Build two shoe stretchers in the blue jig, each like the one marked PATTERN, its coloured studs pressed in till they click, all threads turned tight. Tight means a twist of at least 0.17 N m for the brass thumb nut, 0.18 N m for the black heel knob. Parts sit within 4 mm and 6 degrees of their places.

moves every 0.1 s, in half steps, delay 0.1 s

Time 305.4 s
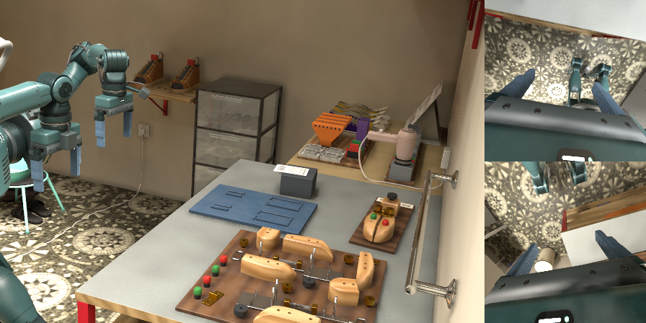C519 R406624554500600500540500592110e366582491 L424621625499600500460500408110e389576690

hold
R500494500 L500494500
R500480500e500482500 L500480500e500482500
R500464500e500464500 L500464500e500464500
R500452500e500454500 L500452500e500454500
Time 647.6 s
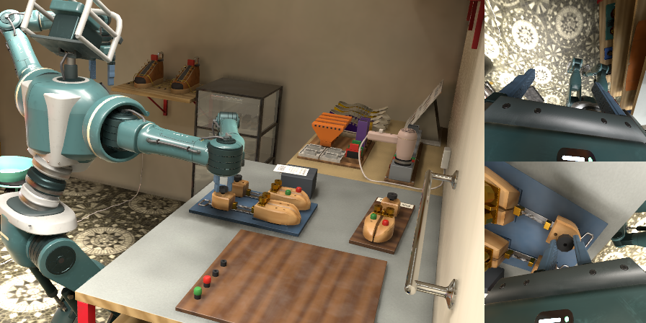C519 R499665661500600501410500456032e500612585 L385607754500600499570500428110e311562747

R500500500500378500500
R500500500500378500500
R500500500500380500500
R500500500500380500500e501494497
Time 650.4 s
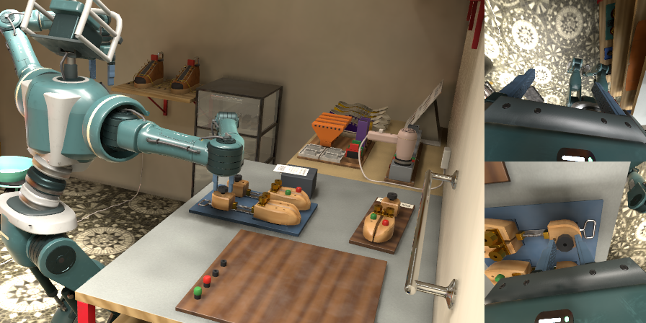C519 R499665661501600501402500519037e500612585 L385607754500600499570500428110e311562747

hold
hold
hold
R500500500500508500500
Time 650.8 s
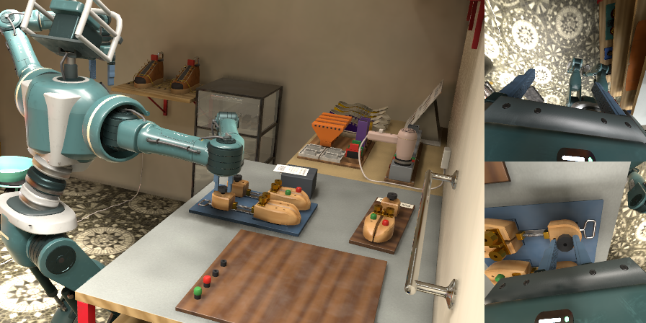C519 R500665661501600501402500519030e500612585 L385607754500600499570500428110e311562747

R500500500501546502500e501492497
R500500500501588502500
R500500500500608500500
R500500500500610500500
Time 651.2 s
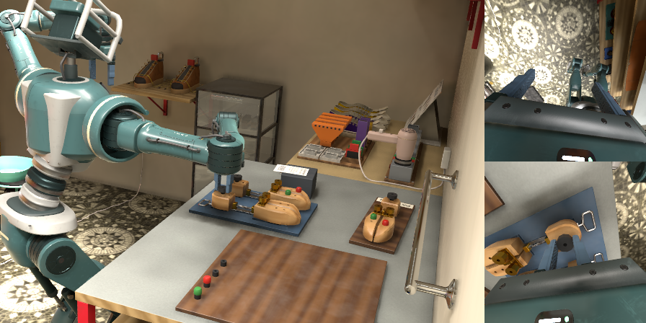C519 R500665660500600501418500558029e500611585 L385607754500600499570500428110e311562747

R500500500500612500500
R498500501502610499500
R498500501502612499500
R498500501503614501500e500494500
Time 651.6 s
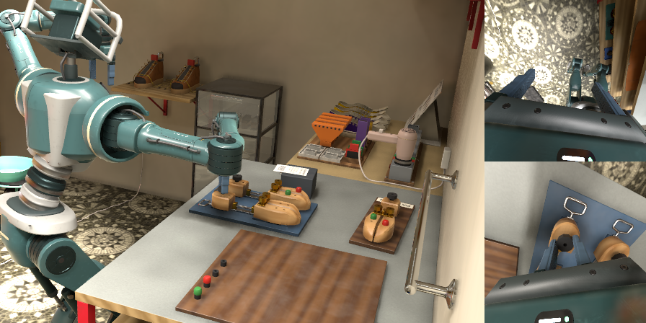C519 R500665660501600500486500599029e500612585 L385607754500600499570500428110e311562747

R498500501501612502500
R498500501503612501500
R498500501502612499500
R500500500500612500500
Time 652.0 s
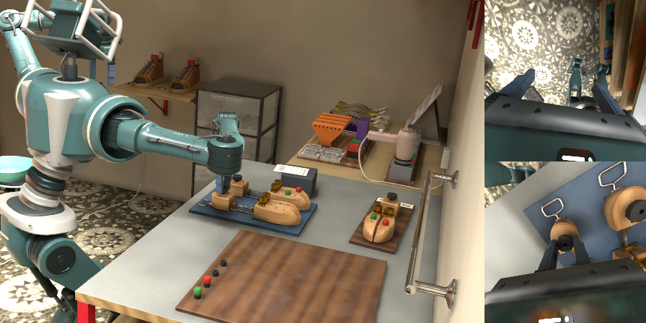C519 R500665660500600501564499577029e500612585 L385607754500600499570500428110e311562747

R500500500500610500500
R500500500502612499500
R498500501502612499500e501494497
R498500501502612499500
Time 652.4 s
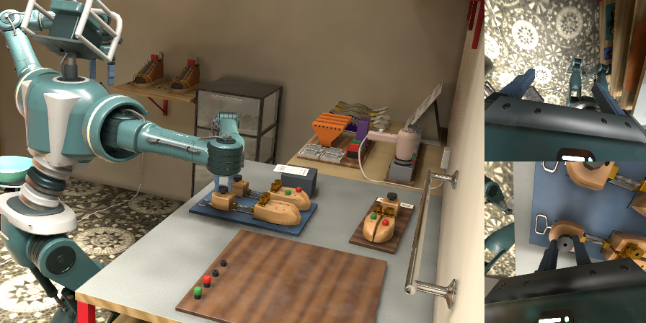C519 R500665660500600501600500506029e500612585 L385607754500600499570500428110e311562747

R500500500500612500500
R500500500500614500500
R500500500502612499500
R500500500502612499500
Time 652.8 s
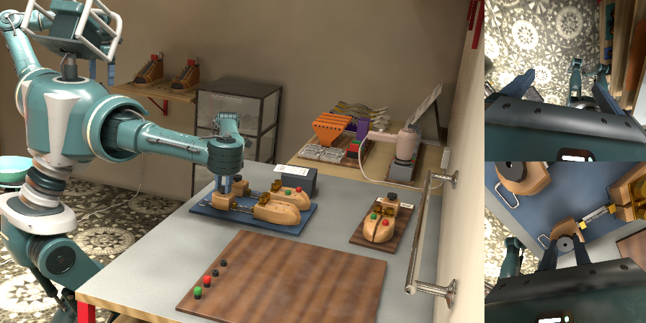C519 R500665660500600501572500430029e500612585 L385607754500600499570500428110e311562747

R500500500500612500500e501496502
R500500500500610500500
R500500500502614499500
R500500500502612499500
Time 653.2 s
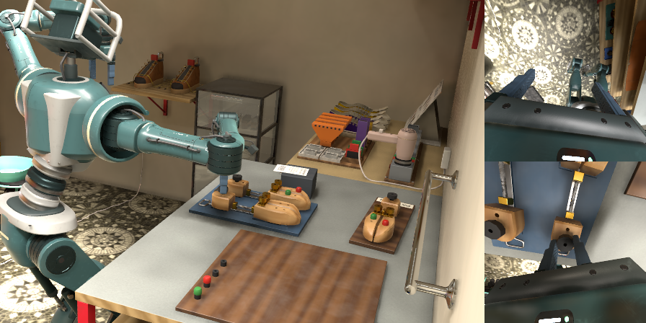C519 R500665660500600500497500400029e500612585 L385607754500600499570500428110e311562747

R500500500502612499500
R500500500502614499500
R500500500502612499500e500496500
R500500500502604499500
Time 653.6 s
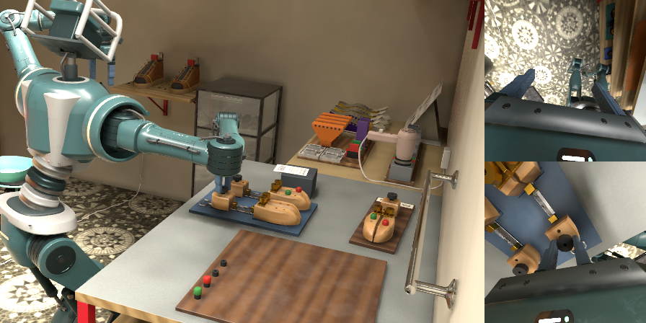C519 R499665660500600501425500434029e500613585 L385607754500600499570500428110e311562747

R500500500500566500500
hold
hold
hold
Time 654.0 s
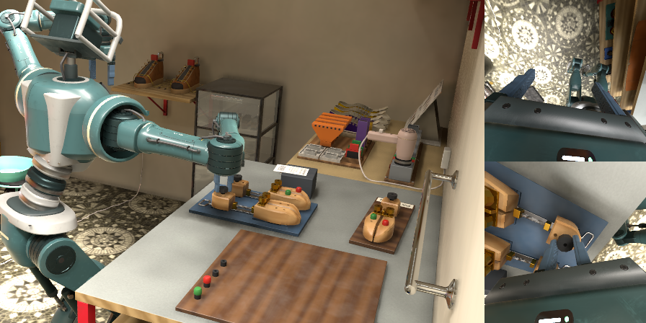C519 R500665660500600501405500468029e500612585 L385607754500600499570500428110e311562747

R500500500500452500510
R500500500500402500507
R500500500500382500500
R500500500500382500500e501494502
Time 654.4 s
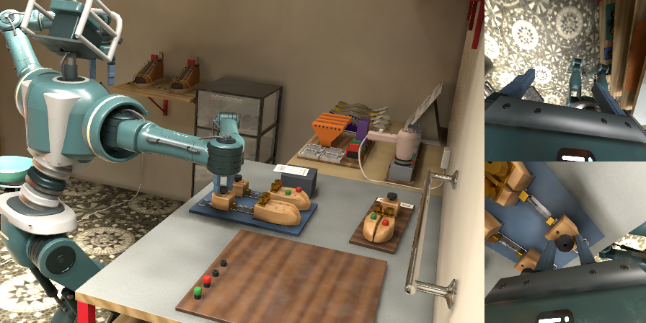C519 R500665660500600501429500430036e500612585 L385607754500600499570500428110e311562747

R500500500500380500500
R500500500500380500500
R500500500500382500500
R500500500500380500500
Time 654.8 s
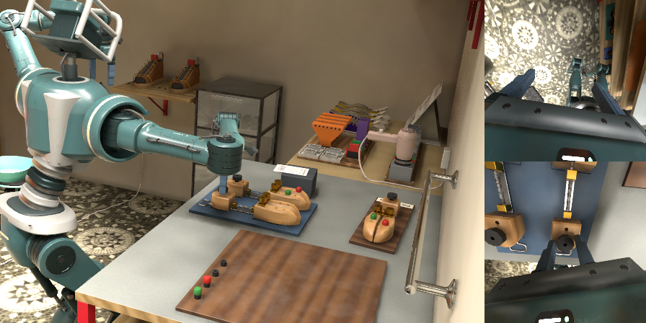C519 R499665660500600500508500400036e500612585 L385607754500600499570500428110e311562747

R500500500500378500500
R500500500500380500500
R500500500500382500500e501494497
R500500500500382500500
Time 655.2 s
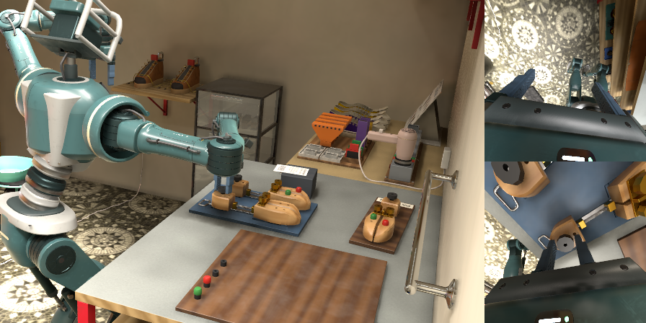C519 R500665660500600501582500443036e500613585 L385607754500600499570500428110e311562747

R500498500500380500500
R500500500500380500500
R500500500500380500500
R500500500500380500500
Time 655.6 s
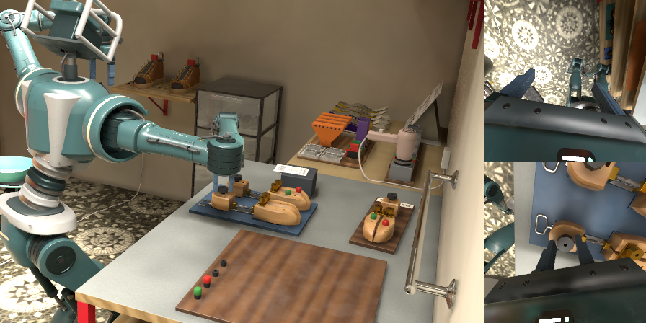C519 R499665660500600501596500527036e500612584 L385607754500600499570500428110e311562747

R500500500500378500500e501494502
R500500500500380500500
R500500500500382500500
R500502500497382499500
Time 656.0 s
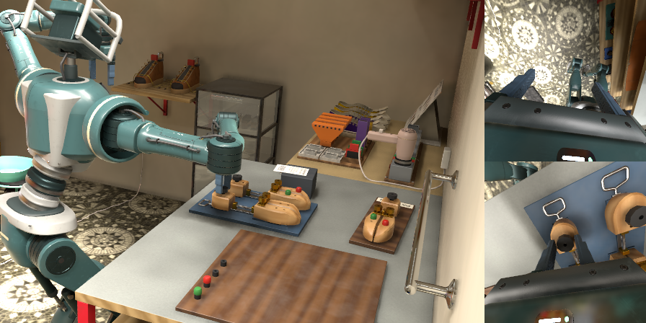C519 R499665660500600501540499592036e500612584 L385607754500600499570500428110e311562747

R500500500499382498500
R501500502500380500500
R500500500498380501500
R500500500498382501500e502494503
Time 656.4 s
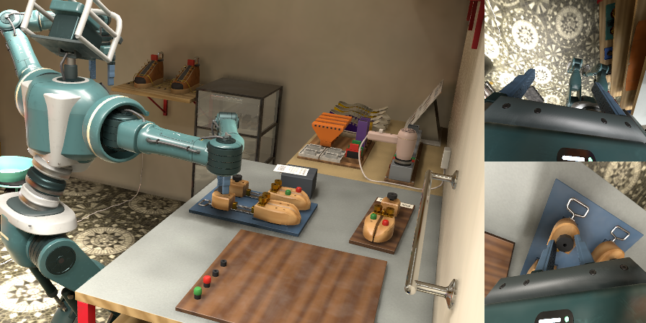C519 R500665661500600501455499589036e500612584 L385607754500600499570500428110e311562747

R500500500500380500500
R500500500500388500500
R500500500500428500500
hold
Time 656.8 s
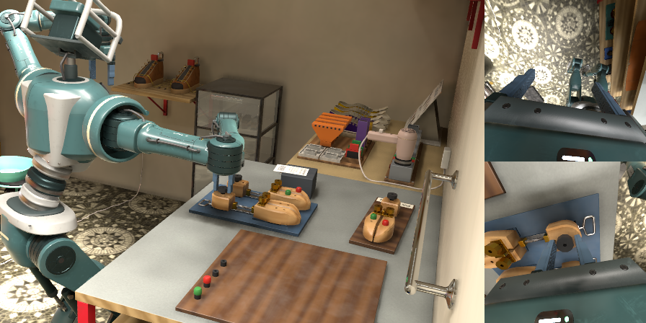C519 R499665660500600501404500528036e500612585 L385607754500600499570500428110e311562747

R500500500
hold
R500500500500500500489
hold
hold
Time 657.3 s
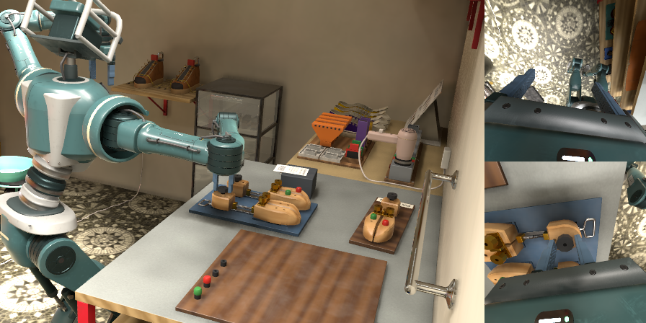C519 R499665661500600501403500524036e500612585 L385607754500600499570500428110e311562747

hold
R500500500500508500500
R500500500500546500500
R500500500500586500500
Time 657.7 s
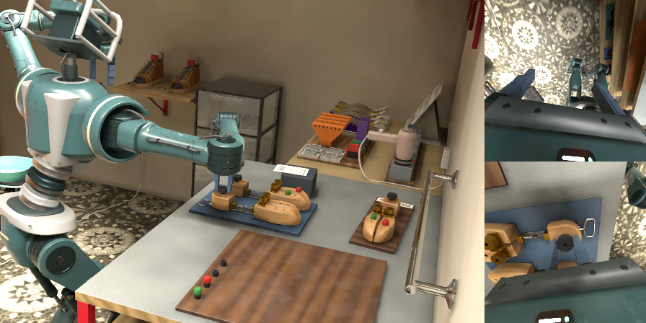C519 R500665661500600501403500526030e500612585 L385607754500600499570500428110e311562747

R500500500500606500500
R500500500500610500500e501496502
R500500500500610500500
R498500501500612500500
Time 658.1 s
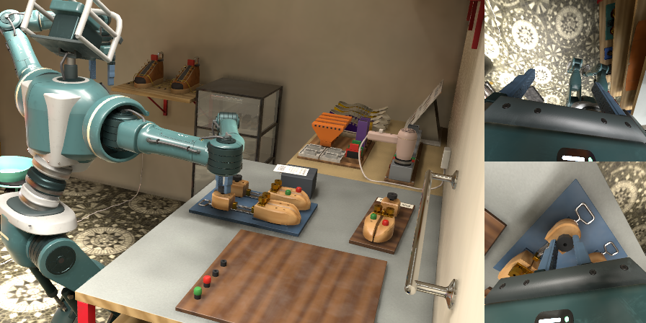C519 R500665660500600501443499582030e500612585 L385607754500600499570500428110e311562747

R498500501502612499500
R498500501502612499500
R498500501500610500500
R498500501501610502500e501496497
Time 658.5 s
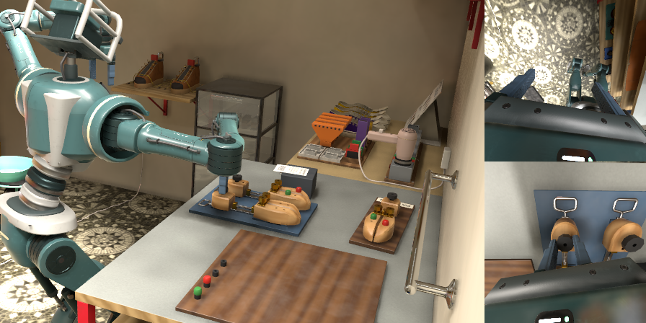C519 R500665660501600501521499598030e500612585 L385607754500600499570500428110e311562747

R498500501503610501500
R500500500502612499500
R500500500500612500500
R500500500502610499500
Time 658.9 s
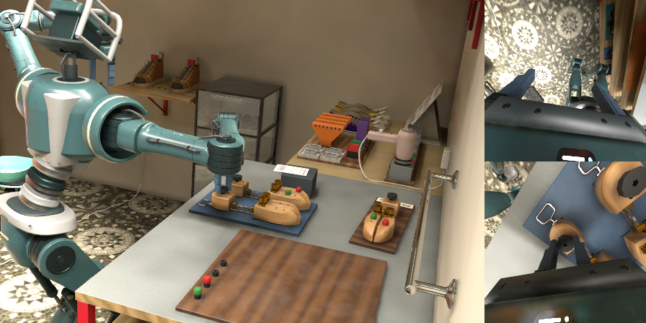C519 R499665660500600501586500551029e500612585 L385607754500600499570500428110e311562747

R500500500502612499500e500494500
R500500500502612499500
R500500500500612500500
R500500500500612500500
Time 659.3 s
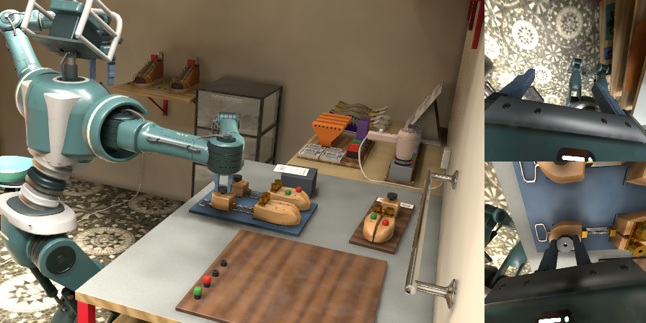C519 R500665660500600501596500473029e500612585 L385607754500600499570500428110e311562747

R500500500502612499500
R500500500500612500500
R500500500500610500500
R500500500500610500500e501496502
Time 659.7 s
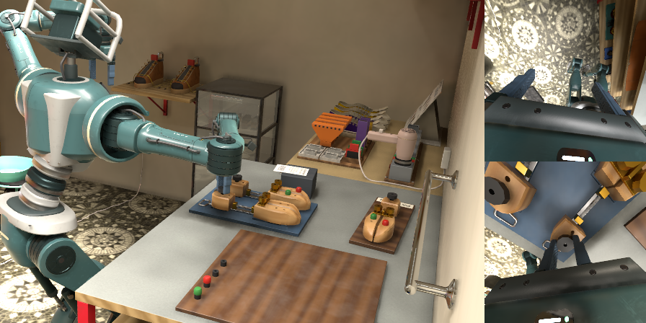C519 R500665660500600501545501411029e500612584 L385607754500600499570500428110e311562747

R498500501500612500500
R498500501500612500500
R498500501500612500500
R498500501502610499500
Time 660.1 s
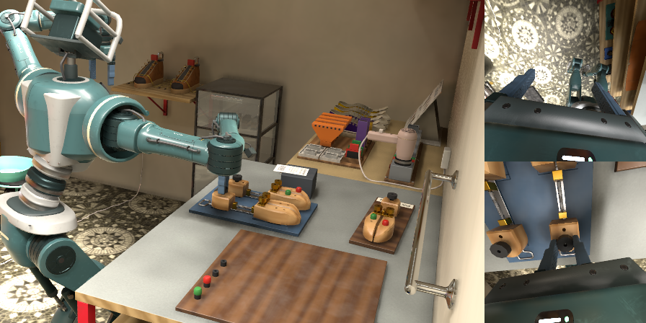C519 R500665660500600501466501406029e500612585 L385607754500600499570500428110e311562747

R498500501502610499500
R498500501500602500500e502494499
R498500501500566500500
R498500501500524500500
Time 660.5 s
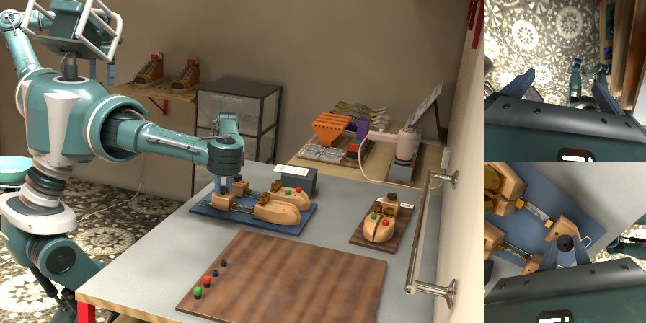C519 R500665660500600500409500458029e500612585 L385607754500600499570500428110e311562747

hold
hold
R498500501500450500510
R498500501500402500507
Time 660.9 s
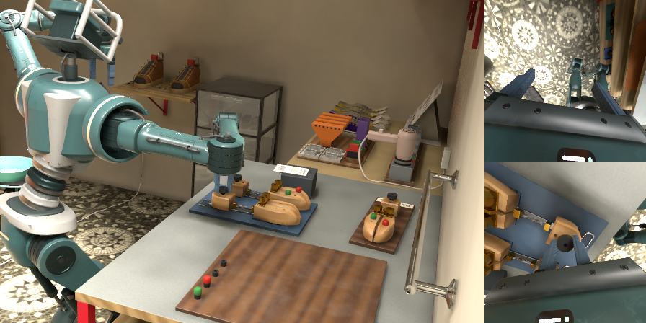C519 R500665660500600500405500469029e500612585 L385607754500600499570500428110e311562747

R500500500500382500500
R502500499500380500500
R502500499500380500500
R500500500500382500500e501492502
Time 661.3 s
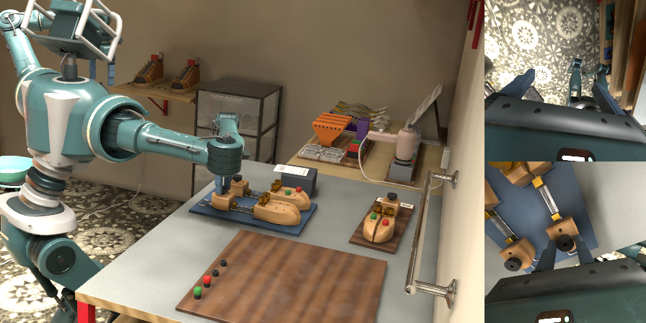C519 R499665660500600501455501411036e500612584 L385607754500600499570500428110e311562747

R500500500500380500500
R500500500500380500500
R500500500499382498500
R500500500499380498500
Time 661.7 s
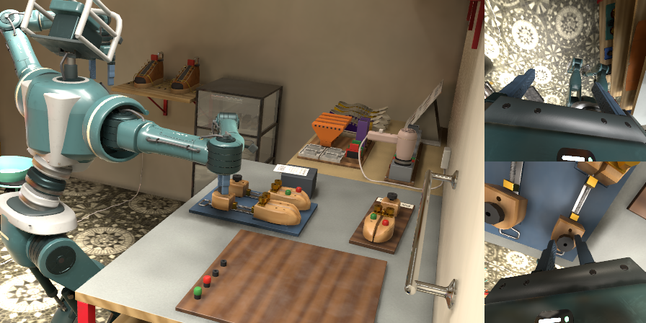C519 R499665660500600501540501408036e500612584 L385607754500600499570500428110e311562747

R500500500500380500500
R500500500498380501500
R500500500498382501500
R500500500500382500500e501492502
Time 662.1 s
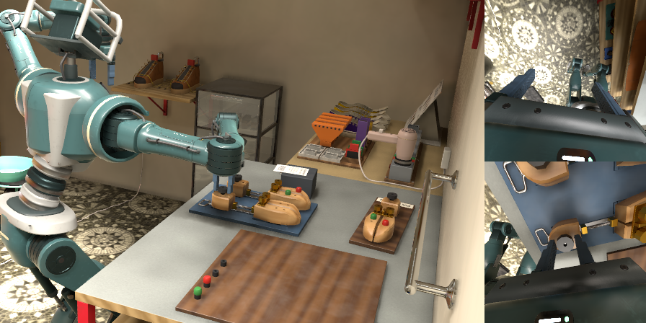C519 R500665660500600501596500473036e500612584 L385607754500600499570500428110e311562747

R500500500500382500500
R500500500500380500500
R500500500500380500500
R500500500500386500500
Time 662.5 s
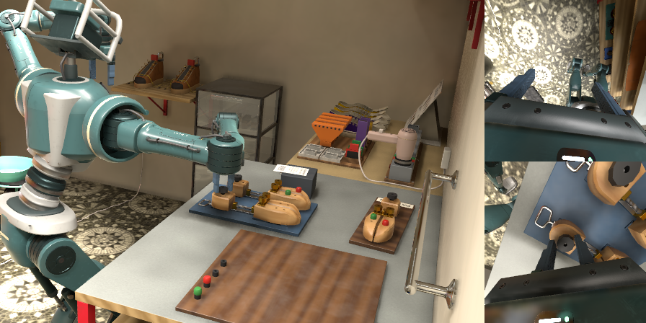C519 R499665660500600501583499556036e500612585 L385607754500600499570500428110e311562747

R500500500500428500500
hold
hold
hold
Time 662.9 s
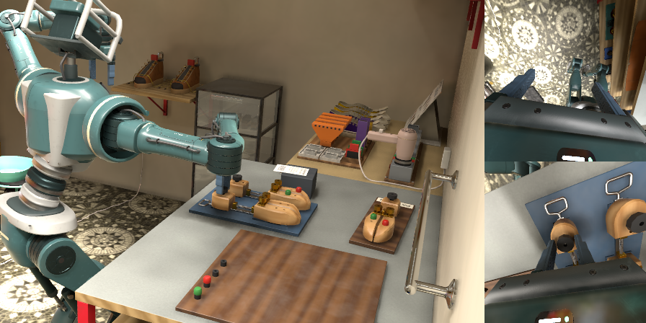C519 R499665660500600501542499591036e500612584 L385607754500600499570500428110e311562747

R500500500500500500487
hold
hold
hold
hold
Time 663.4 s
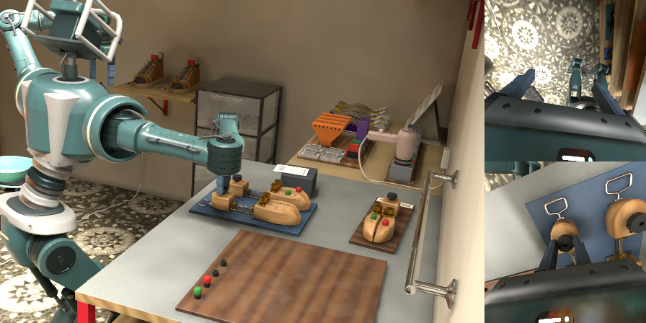C519 R500665660500600501542499591029e500612584 L385607754500600499570500428110e311562747

hold
R500500500500524500500
R500500500500566500500
R500500500500596500500
R500500500500606500500
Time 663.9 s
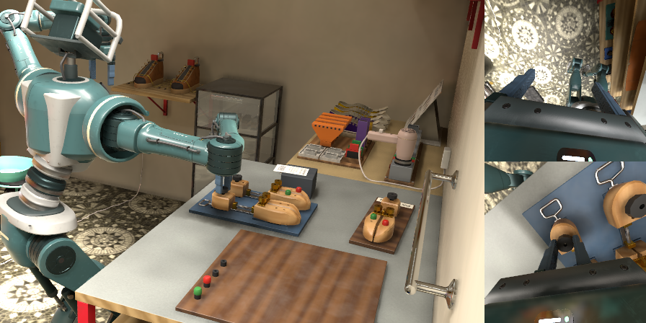C519 R500665660500600501568499573029e500612584 L385607754500600499570500428110e311562747

R500500500500606500500e502492503
R500500500500606500500
R500500500500608500500
R500500500500608500500
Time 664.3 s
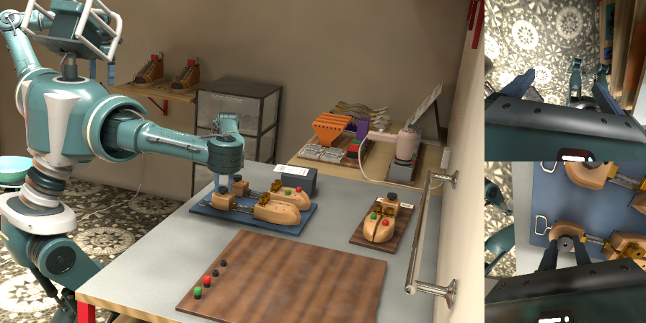C519 R500666660500600500600500504029e500611585 L385607754500600499570500428110e311562747

R500500500502608499500
R500500500502606499500
R500500500500608500500
R500500500500608500500
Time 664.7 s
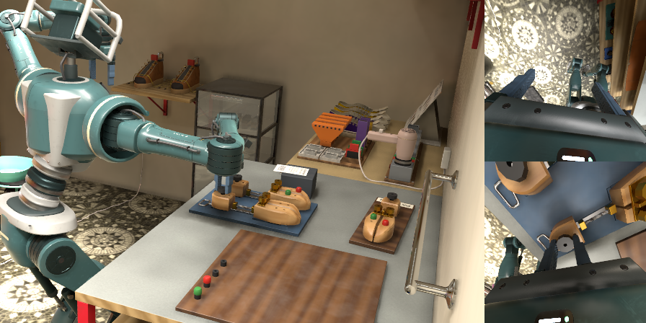C519 R500666660500600501573500432029e500612584 L385607754500600499570500428110e311562747

R500500500500606500500e501496502
R500500500502606499500
R500500500502608499500
R500500500500606500500
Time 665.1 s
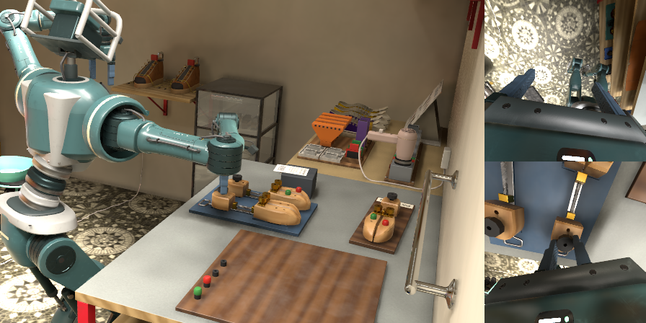C519 R500666660500600501503501400029e500612585 L385607754500600499570500428110e311562747

R498500501501584502500
R498500501500542500500
R500500500500514500500
hold
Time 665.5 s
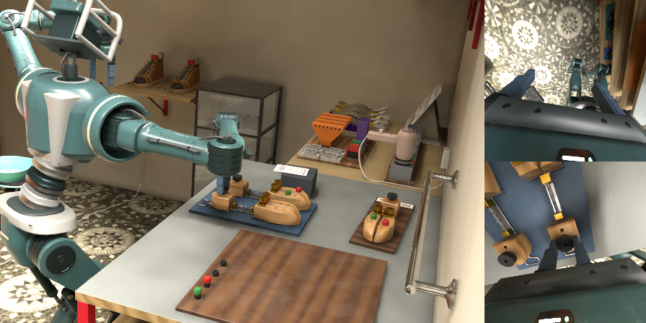C519 R500666660500600500458500409029e500612585 L385607754500600499570500428110e311562747

hold
R500500500500502500510
R498500501500502500507
hold
R500500500
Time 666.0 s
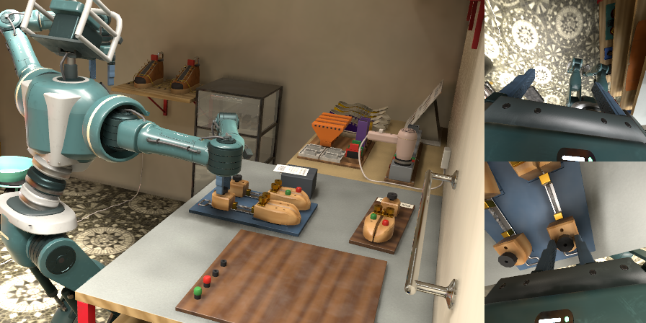C519 R499666660500600500457500410037e500613585 L385607754500600499570500428110e311562747

R500488500
R500464500
R498454475501500502500
R498462430502498503500
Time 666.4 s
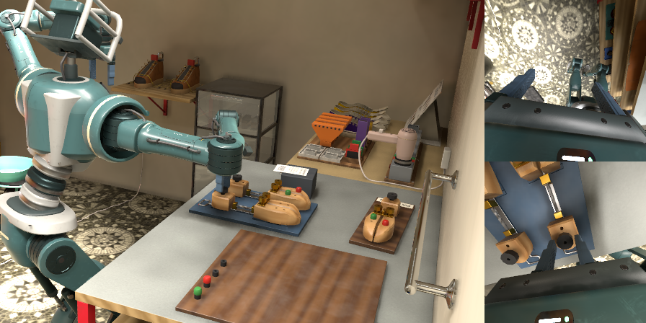C519 R499662660500600500456500410036e501612585 L385607754500600499570500428110e311562747

R498478392503498505500
R495490377
R494496376502500506500
R495498373502498506500e392498401
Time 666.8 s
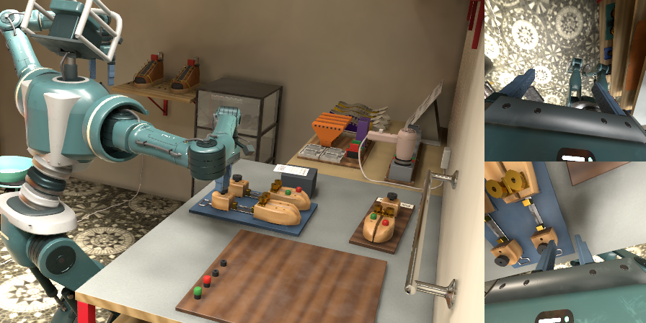C519 R499657641498600502457501410036e488609566 L385607754500600499570500428110e311562747

R495500373502498506500e385506416
R495502373502498506500e383504432
R495500373499498506500e387502446
R492500372499498506500e393504459
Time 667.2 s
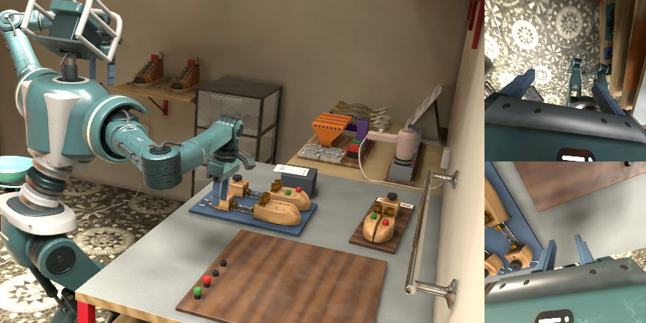C519 R498657614494600504458501409036e463609547 L385607754500600499570500428110e311562747

R493500374502500506500e399504472
R495500373502500506500e410490481
R495500373500498504500e423472490
R495500373500498504500e437476495
